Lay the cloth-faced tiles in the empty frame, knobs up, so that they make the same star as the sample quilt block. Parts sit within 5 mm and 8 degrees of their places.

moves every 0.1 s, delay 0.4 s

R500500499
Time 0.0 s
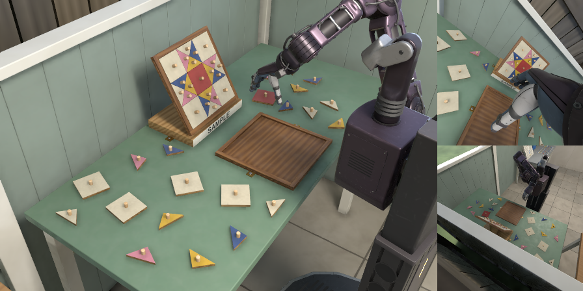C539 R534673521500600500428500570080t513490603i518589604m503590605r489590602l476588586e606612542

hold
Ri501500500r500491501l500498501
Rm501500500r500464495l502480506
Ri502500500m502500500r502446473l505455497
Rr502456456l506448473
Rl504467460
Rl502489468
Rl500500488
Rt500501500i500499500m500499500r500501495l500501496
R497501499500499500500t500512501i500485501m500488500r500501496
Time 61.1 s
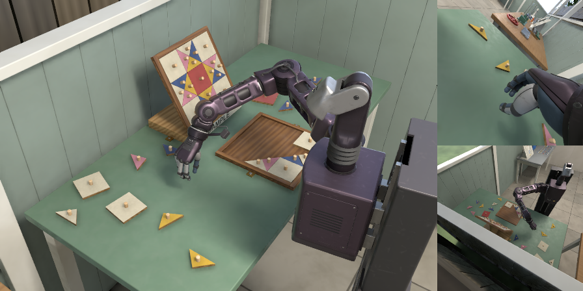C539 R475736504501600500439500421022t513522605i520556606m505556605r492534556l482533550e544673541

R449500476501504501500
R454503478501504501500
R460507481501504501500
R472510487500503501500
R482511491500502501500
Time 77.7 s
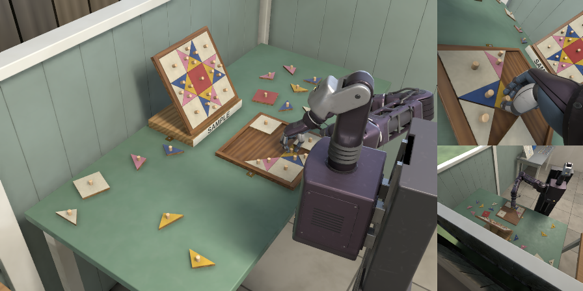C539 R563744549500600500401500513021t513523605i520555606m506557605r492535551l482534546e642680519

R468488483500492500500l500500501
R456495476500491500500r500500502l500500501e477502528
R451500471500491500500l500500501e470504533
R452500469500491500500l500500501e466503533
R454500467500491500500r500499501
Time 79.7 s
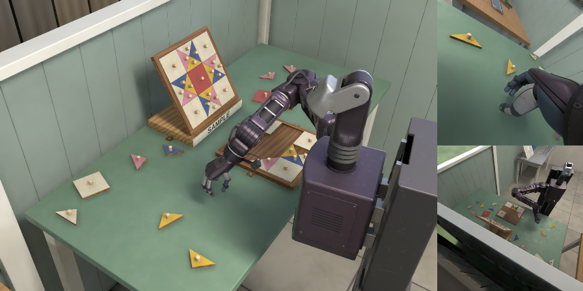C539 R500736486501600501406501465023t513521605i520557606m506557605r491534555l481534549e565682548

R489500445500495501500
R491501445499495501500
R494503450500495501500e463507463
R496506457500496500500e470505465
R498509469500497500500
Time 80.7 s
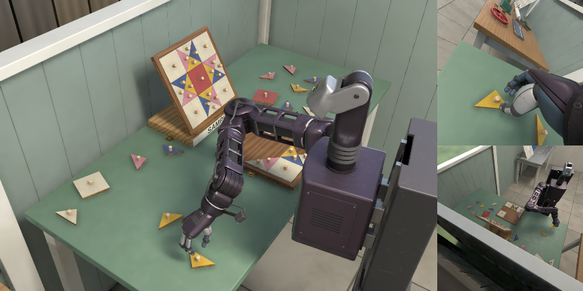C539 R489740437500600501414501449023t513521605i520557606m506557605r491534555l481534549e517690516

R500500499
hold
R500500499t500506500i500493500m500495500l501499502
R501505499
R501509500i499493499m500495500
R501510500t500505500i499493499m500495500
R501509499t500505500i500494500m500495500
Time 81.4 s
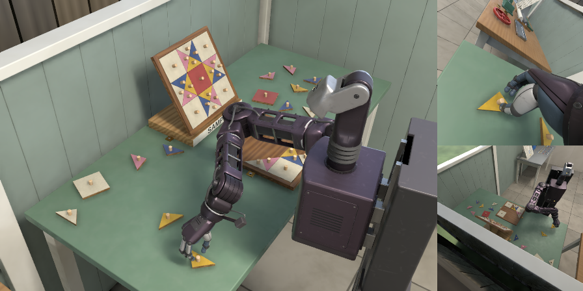C539 R489742436500600500414500449023t513522605i520557606m506557605r491534555l482534549e516692515

R500507499t500505500m500495500
R500504499t500500499i500501500m500495500
Rt500505498i499498499m500499499l500500499
Rt501508497i499496498m499498498r500500498l500500498
R500496499t500508498i499496499m499499499
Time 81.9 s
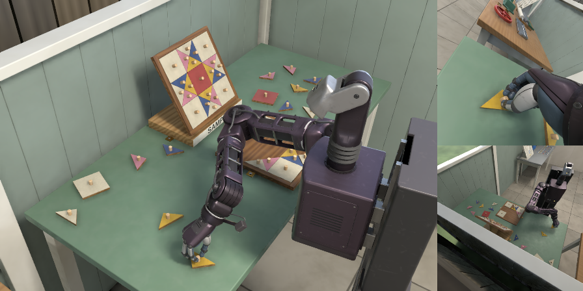C539 R489746436500600500414500449006t513529605i520547606m506549605r491534555l482533550e517695515

R500490500t500506498r500500497l500500498
R500481505m500498499l500500498
R500475512t501505499r500500498
R500476524
R501479536e524476533
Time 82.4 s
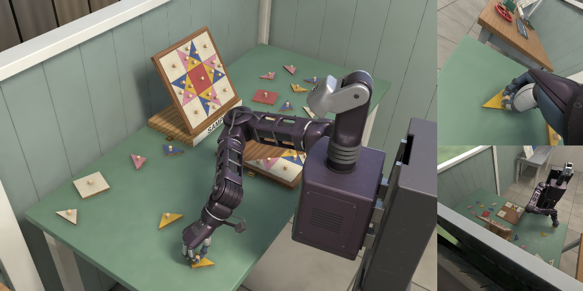C539 R489746436500600500414500449005t513530604i520546606m505549605r491534554l482533549e517694516

R505488546r500501499l500501499
R509495550
R514499551
R518500549500499500500
R522500547
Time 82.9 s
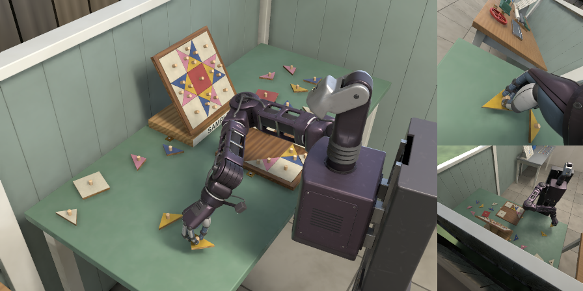C539 R489735448500600500414500449005t513530605i520546606m505549605r492533552l482533547e526684529

R525500546
R527500545e562490520
R529499544
R530499543t500506498r500501499
R531500543l501500499
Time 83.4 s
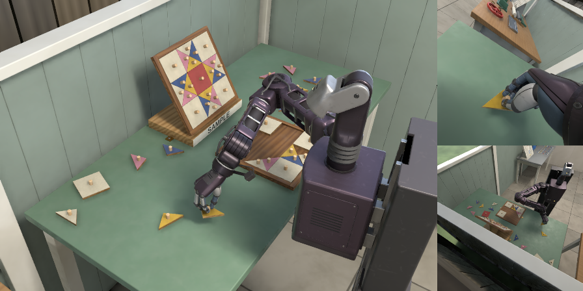C539 R496734472499600500415500448005t513530605i520546606m505549605r492534551l482534546e549682543

R530500543
R530500543i499496498m500497499
R530500543
R529500544
R528500544500499499500
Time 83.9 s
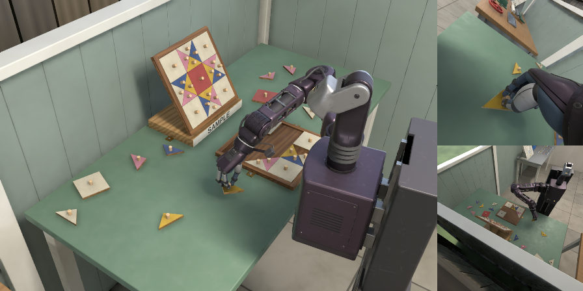C539 R513734498499600500414499448005t512530604i520546606m505549605r492535550l482534545e589679549

R527500546
R526500546
R525501545e521503488
R521502541e513504492
R517505534e506503496
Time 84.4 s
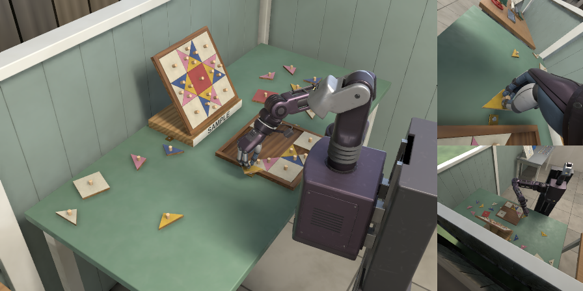C539 R528734522500600499415499448004t512530604i520546605m505549605r492535550l482534545e613680542

R511508524e501501499
R506511514e499503500
R502510506e498502501
R500508501
R500504499
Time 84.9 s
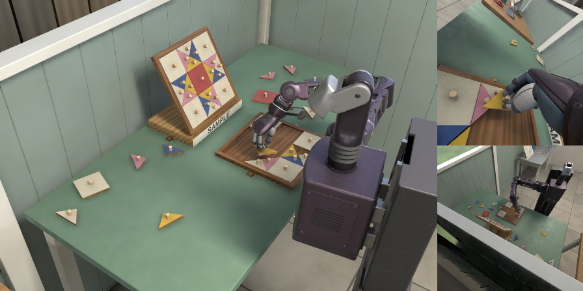C539 R539736543500600499415499448004t512530604i520546605m505549605r492535550l482534545e620681538

R499502499
hold
Rt502506498
hold
hold
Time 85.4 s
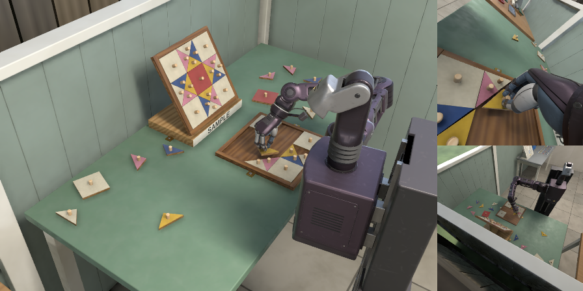C539 R541740546500600500415500448004t512530604i520546605m505549605r492535550l482534545e619682539

R500502499500501500500
R500504499500503500500t501504499i500497499
R500506499
R500507499m500498499l500500501
R500507499t500505499r500500501
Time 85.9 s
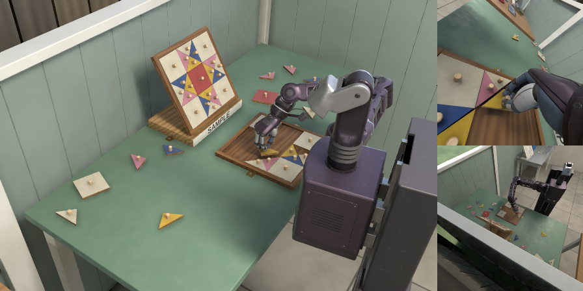C539 R540740546500600500415500448004t513530604i520546605m505548605r492535550l482534545e619682539

R500506499
R501505498
R501504497
R501502497
R501501498
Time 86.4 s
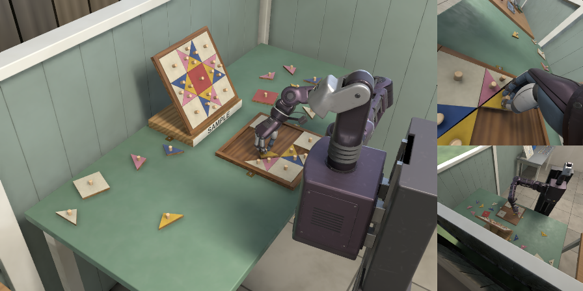C539 R541744546500600500413500450005t513530604i521546605m505548605r492535550l482534546e619682539

R500501499
hold
Ri499497499
Rt501506498m500497498r500500499
Rt501505499m500497499
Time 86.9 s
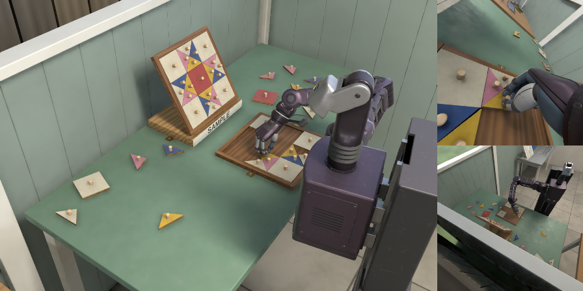C539 R541745545500600500413500450004t512530605i520546605m505549605r492535551l482534546e619682539

Rt500501500i500499500m500499500r500500499
R500500499t500499500i500501500m500501500r500500501
Rt500497500i500504500m500503500r500500501
R500499500t500495500i500506500m500505500
R499498500t500492500i500511500m500509500r500500502l500500501
R499496499t500495500i500508500m500506500l500499502
R499490499m500503500l500499502
R498485499501501500500r500500502l500499502
R490481499500503500500l500499502
R480482498500506500500l500500501
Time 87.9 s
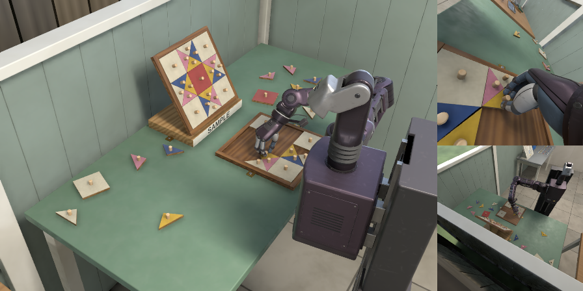C539 R541745545500600500413500450019t512523605i521554605m505556605r492535552l482534547e620682539

R464488497500509500500r500499501l501500501
R451496496500511500500
R445499496500511500500
R444500496500511500500r500500501
R444500496501512500500
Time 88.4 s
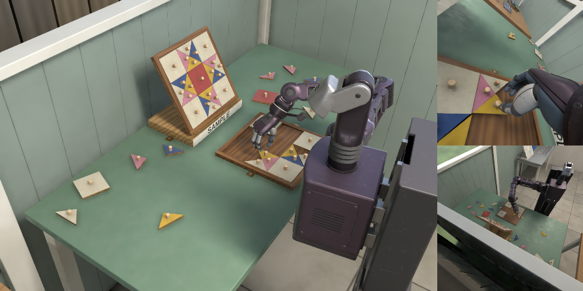C539 R536737545500600500411500455022t512522605i520557605m505557605r492535554l482533549e616681541

R444500495501512501500
R445500495501512501500e451496508
R445500496500512501500e449496505
R444499496501512501500e447496500
R444500496501512500500e446497497
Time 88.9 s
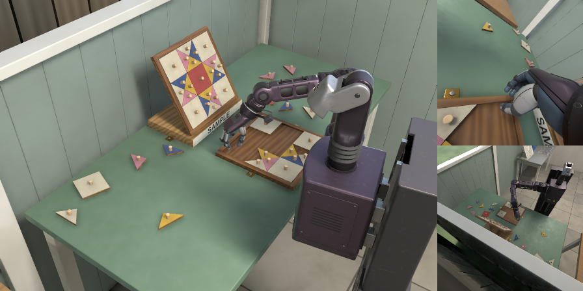C539 R508736543501600500403501474022t512522605i520557605m505557605r492534556l482533550e592679549

R445499496501512500500e447498493
R445500496501512501500e447499489
R445500496501512501500e448501485
R445500496501512500500e447501480
R445500496501512500500e446503475
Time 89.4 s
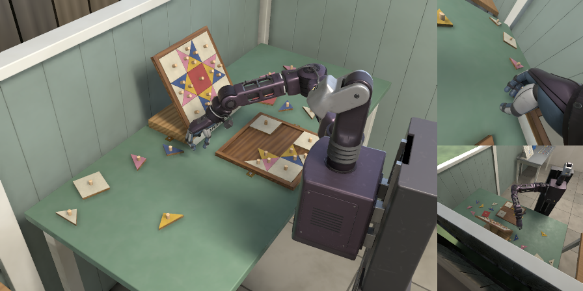C539 R479736541501600499400501495022t512522605i520557605m505557605r492534556l482533550e564677548

R445500496501512501500e447504469
R450503497501512501500
R458505498501512501500
R470508498501510501500
R481511498501507501500
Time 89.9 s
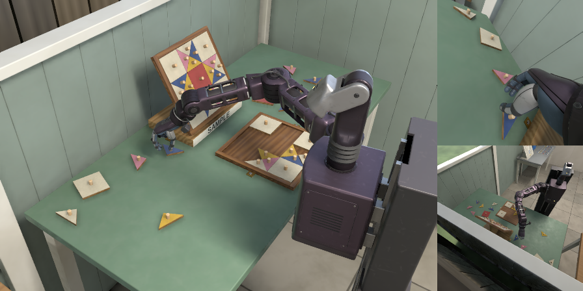C539 R450737539501600499401501516022t512522605i520557605m505557605r492534556l482533550e536678536

R491509500501504500500
R497507500501502500500
hold
hold
hold
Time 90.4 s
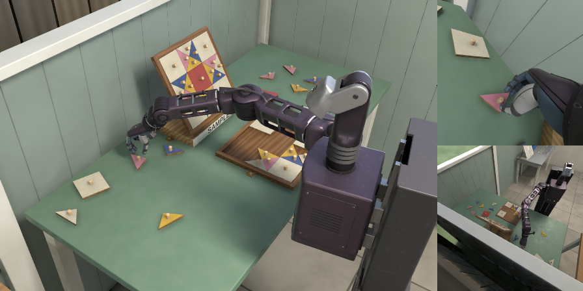C539 R434741538500600499405500532022t512522605i520557605m505557605r492534556l482533550e521684523

hold
R501499499
R503499499
hold
hold
hold
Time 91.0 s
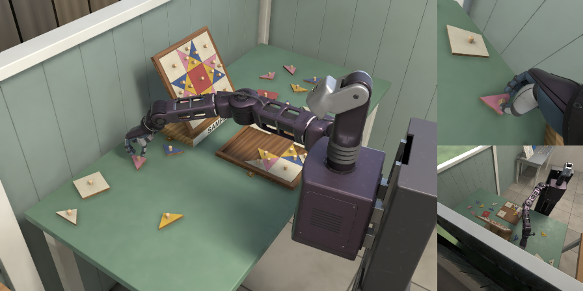C539 R433742538500600500406500533022t512522605i520557605m505557605r492534556l482533550e521685523

R501504499t500506500i499496500m500496500
R501509500
R501511500t500506500i500496500m500496500
R500508499t500505500i500496500m500496500
R500505498t500505500i500496500m500496500
R501503498t500505500i500495500m500496500
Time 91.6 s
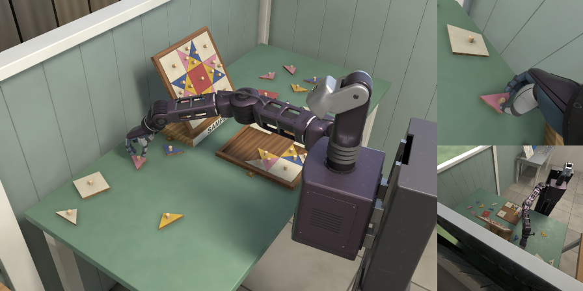C539 R434743538500600500406500533018t512524605i520555605m505555605r492534556l482533550e521686523

R501501499t500505500i500495500m500496500
Rt500503499i500499500m500499500
R501496499t501507497i499498499m500498499r500500498l500500499
R502490499i499499499l500500498
R506480498500501500500t501505498r500500497
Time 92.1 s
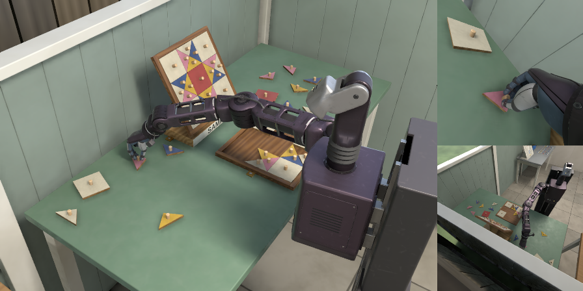C539 R434747538500600500406500533006t512531605i520550606m505550605r492534556l482533550e521687522

R513474496500503500500t500504499l500500498
R526474494500506500500r500500498
R539478492500509500500l500501498e533470529
R549487492500511500500i500497499r500501498
R554495492500511500500
